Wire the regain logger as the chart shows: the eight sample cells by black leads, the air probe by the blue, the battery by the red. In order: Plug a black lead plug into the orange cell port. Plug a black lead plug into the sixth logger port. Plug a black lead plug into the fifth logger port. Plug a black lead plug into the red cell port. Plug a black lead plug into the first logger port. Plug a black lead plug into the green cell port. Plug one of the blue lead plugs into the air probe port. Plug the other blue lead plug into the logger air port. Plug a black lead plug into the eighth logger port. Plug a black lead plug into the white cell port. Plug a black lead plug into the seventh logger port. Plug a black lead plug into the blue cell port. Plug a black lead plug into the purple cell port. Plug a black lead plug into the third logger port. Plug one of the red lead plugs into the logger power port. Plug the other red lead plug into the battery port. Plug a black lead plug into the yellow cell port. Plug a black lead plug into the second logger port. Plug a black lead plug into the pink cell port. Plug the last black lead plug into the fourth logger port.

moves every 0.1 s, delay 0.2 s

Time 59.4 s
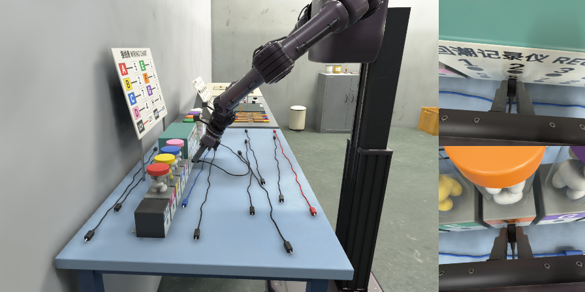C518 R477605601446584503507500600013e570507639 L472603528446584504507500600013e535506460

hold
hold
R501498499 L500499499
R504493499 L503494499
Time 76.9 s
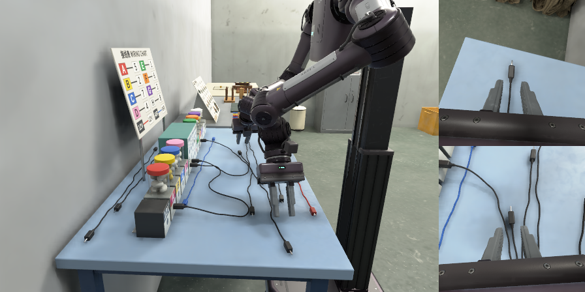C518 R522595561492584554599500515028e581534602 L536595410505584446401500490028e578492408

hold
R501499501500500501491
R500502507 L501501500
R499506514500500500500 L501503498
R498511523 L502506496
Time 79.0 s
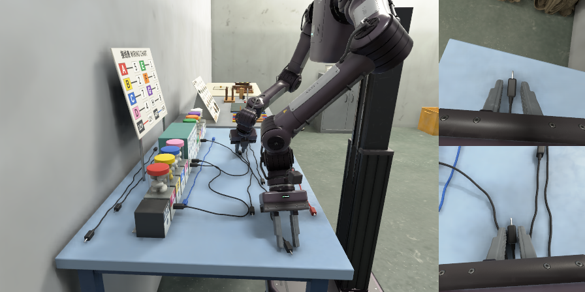C518 R520610572491584554599500516019e581533606 L537610400506584446401500490028e578495409

hold
hold
hold
hold
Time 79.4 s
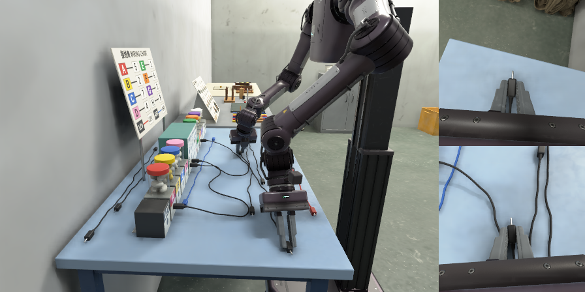C518 R520610572491584554599500516013e581533606 L537610400506584446401500490013e578495409

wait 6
R501496498 L501495503
R501491495 L500490507
R500485493500498500500 L497485514500502500500
R499481493500496500500 L493481521500505500500
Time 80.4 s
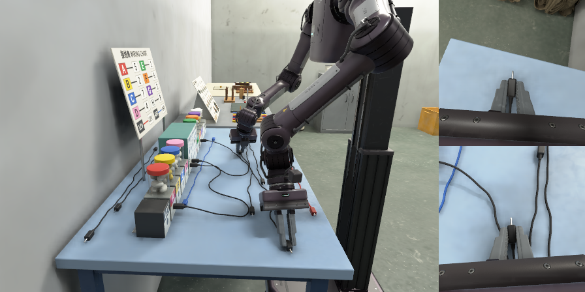C518 R520608571491584554599500516013e581533606 L537608402506584446401500490013e578494409

R496483496500493500500 L489483528499509500500
R493486500500490500500 L486487533499512500500
R489489503500487500500 L483490537500515500500
R488492505500486500500 L481492539500517500500
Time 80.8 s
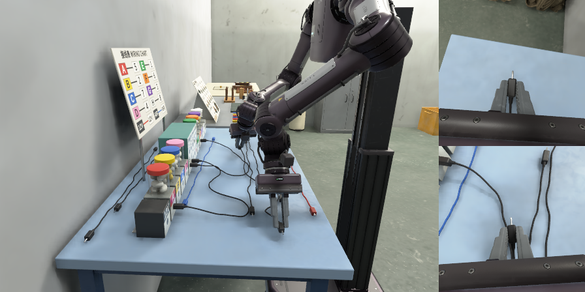C518 R518601568486584553597500526013e580532608 L532601413498584445400500503013e577495410

R488493506500486500500 L481492539500518500500
R487493506500485500500 L481493540500518500500
R487494506500485500500 L481493540500518500500
R487496506499485500500 L481493540500518500500
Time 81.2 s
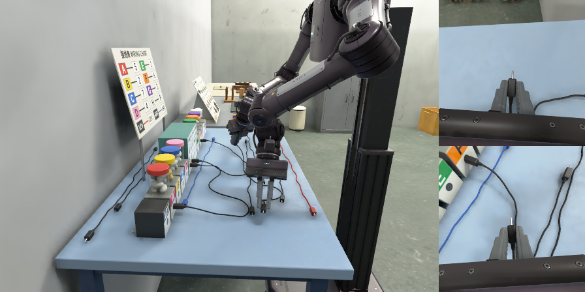C518 R512597570474584548588500547013e578530614 L523598431484584448405500530013e573499413

R486496507499485501500 L480492540500518501500
R486496507500486501500 L481493540500518501500
R486496506500486500500 L481493540500518500500
R487496505500485500500 L481493541500518500500
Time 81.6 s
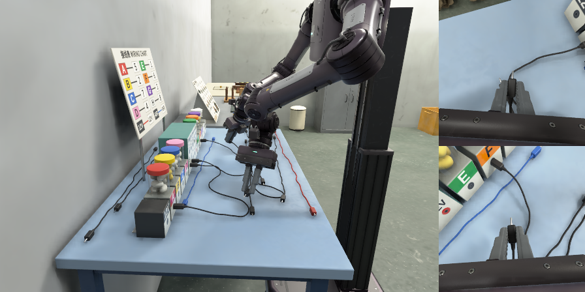C518 R505596573464584541575500566013e575525620 L514596448470584454417500555013e568502417

R487497506500485500500 L481492541501518500500
R486496507500486500500 L482492541501518500500
R487496506500486500500 L482492541500518501500
R487496505499485500500e494486513 L482493540500517501500e478497513
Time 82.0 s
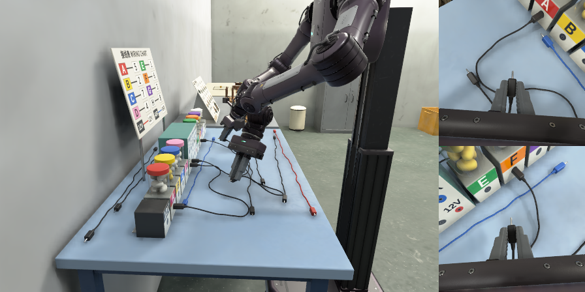C518 R499594575455584532558500581013e571519627 L506593466459584465435500576013e561503421

R487496506499485500500 L482493540500517500500e477496514
R487496506500485500500 L482492541500518500500
R487496505500485500500 L482492541501518500500
R488497505500486500500 L483493540501518500500
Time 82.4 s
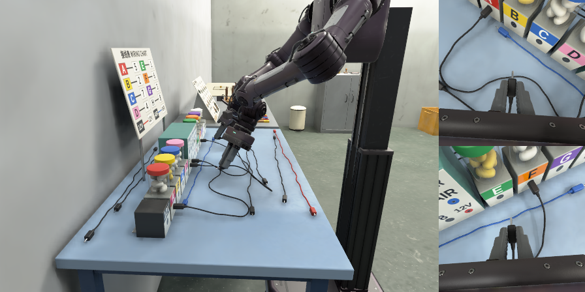C518 R493593578449584521538500593013e568512633 L497590485450584477458500591013e552502428

R488497505500486500500 L483493540500518500500
R488498504500486500500 L483492541500518500500
R488502504500488501500 L483494539500517500500
R490509503500491501500 L483496536501516500500
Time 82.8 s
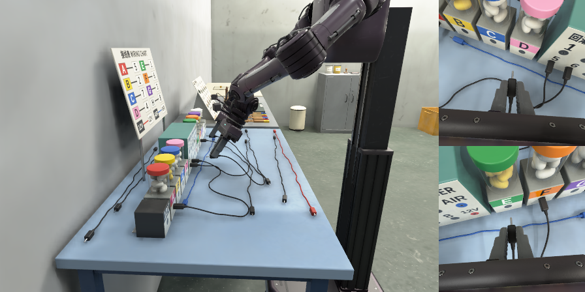C518 R487592580446584509517500599013e566506637 L489587503446584492485500599013e544500435

R492517502499494500500 L481500528501512500500
R493521500 L481505520500509500500
R495520500500499500500 L485507511500505501500
R497515500 L489507504501502501500
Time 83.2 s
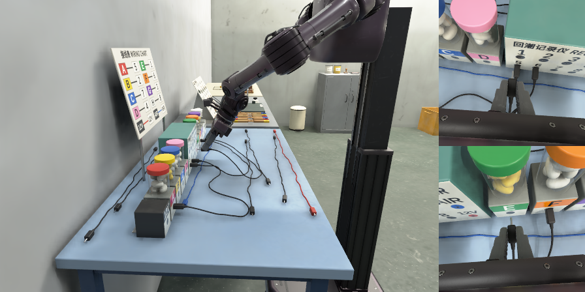C518 R482599581446584503507501600013e564506635 L480587516446584502505501600013e537499443

R500507499 L495504500
hold
hold
R501499501
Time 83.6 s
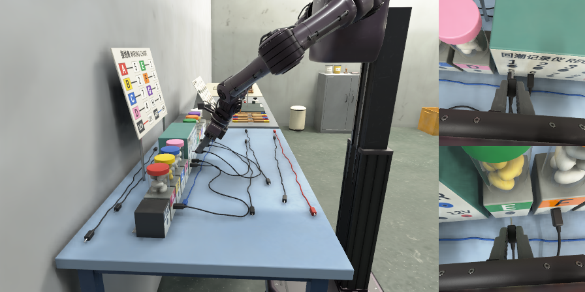C518 R481604581446584503506500600013e563508633 L477590517445584504507500600013e537499445

hold
hold
hold
L501500499
hold
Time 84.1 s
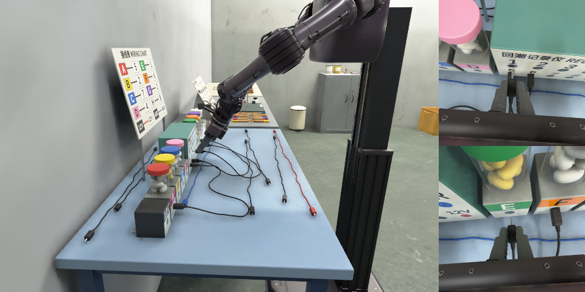C518 R481604581446584503506500600013e563508633 L477590517445584504507500600013e537499445

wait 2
R500499499 L500499499
R498499499 L498498499
R496499499 L496498499
R496499499 L496499500
R496499499 L496499500
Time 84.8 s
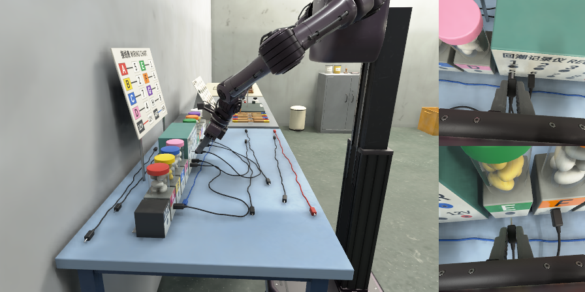C518 R480604581446584503506500600013e563508633 L476590517445584504507500600013e536499445

R496499500 L496499500
R496499500 L496499500
R495498500 L495498500
R494498500 L494498500
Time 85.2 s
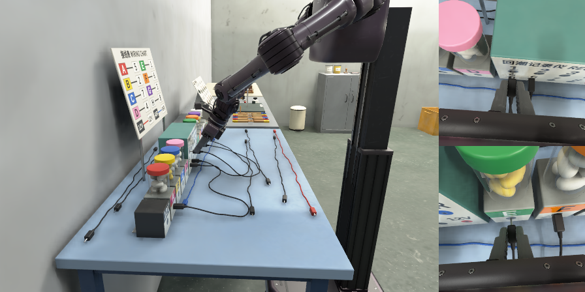C518 R478604581446584503506500600013e562508632 L474590517446584504507500600013e536499446

R493499501 L493498500
R493499501 L493498500
R492498501 L492498500
R490498501 L490498500
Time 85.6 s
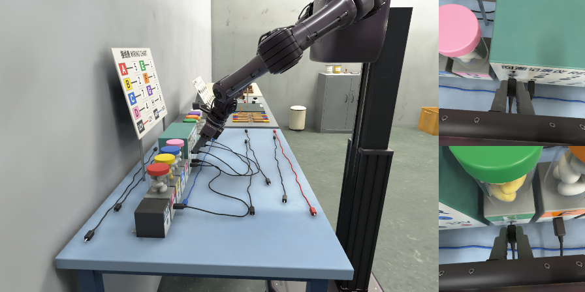C518 R477604581446584503506500600013e561508631 L473590517446584504507500600013e535499447

R489499501 L489498500
R489499501 L489498500
hold
R493498500 L493498500
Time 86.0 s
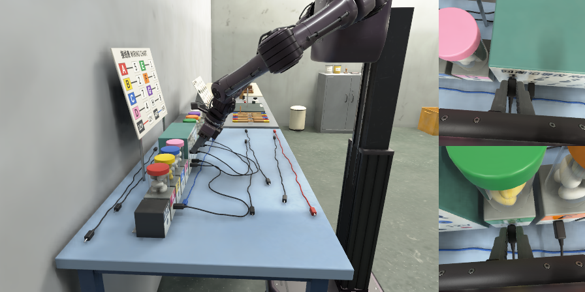C518 R475604581447585503506500600013e560508629 L471590517447585504507500600013e535499448

R495498500 L495498500
R497498500 L497498500
R499498500 L499498499
R501498500 L501498499
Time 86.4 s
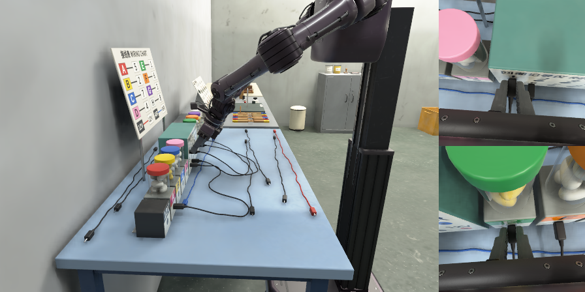C518 R475604581447585503506500600013e560508630 L471590517447584504507500600013e535499448

R503498500 L503498499
R504498500 L504498499
hold
hold
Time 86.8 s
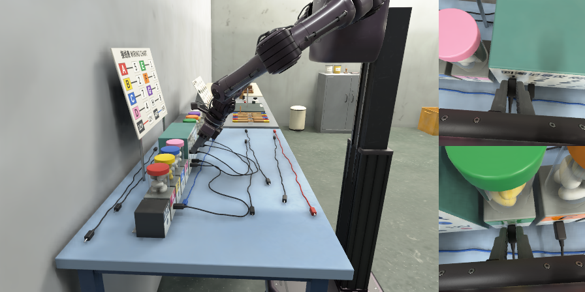C518 R475604581446584503506500600013e561508631 L471590517446584504507500600013e535499447

R504498500501500501515 L504497499499500500514
R504498500501500500512 L504497499499500500512
hold
hold
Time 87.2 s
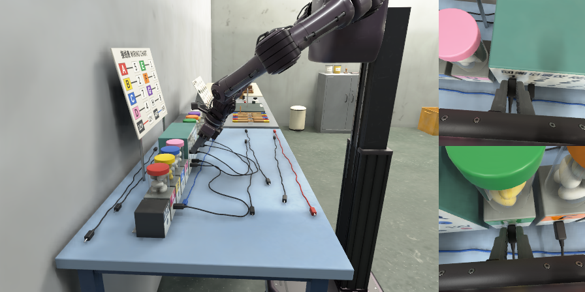C518 R475604581445584503506500600013e561508631 L471590517446584504507500600013e535499447

hold
hold
R501498499 L502498499
R503494499 L503495500
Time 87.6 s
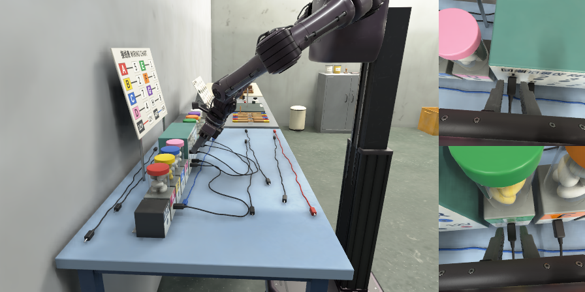C518 R477603581446584504506500600025e561508631 L473589517445584504507500600025e536498447

R508488501500501501507 L507488499500499500500
R513482503500503501500 L513482498500497500500
R514482505500507500500 L516482497500494499503
R511486509500510500500 L515486495500492498500
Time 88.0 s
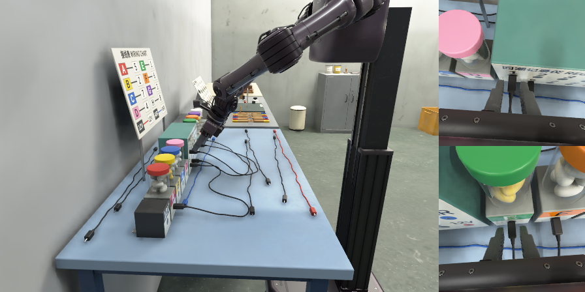C518 R479600581445584504508500600025e563506635 L474586517446584503505500600025e536498444

R508492512500513500500 L511491495500489498500
R505497514500516500500 L508497495500486498500
R504500515500517500500 L507499495500486498503
R503500516500518500500 L508499494500486498500e500511514
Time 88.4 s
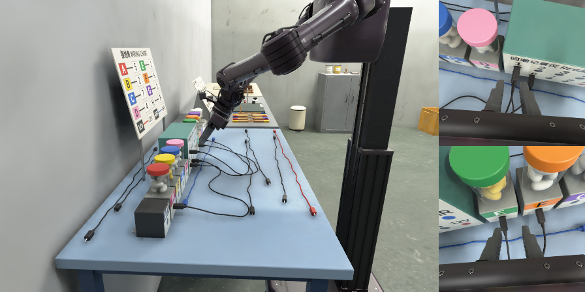C518 R483595586447584513525500597032e566507636 L480580515448585495491500600028e538501446

R505499516500518500500 L508499494500485498500e500511515
R506499516500517500500 L508498494501485498500
R505500516500517500500 L509499494501485498500
R504500515500518500500 L509499494500485498500
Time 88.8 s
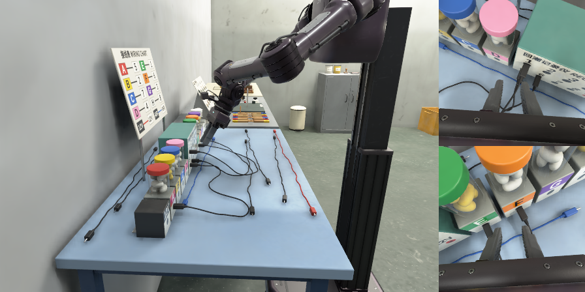C518 R484595593452584527550500587032e568511634 L483580512453587485469500595028e539507451

R504499515500518500500 L509498498501486498500e488494518
R504499514501516500500 L508499498501487498500e471466515
R505500515501516500500 L507498494501486498500e467454515
R505499515500517500500 L507498492501485498500e476461515
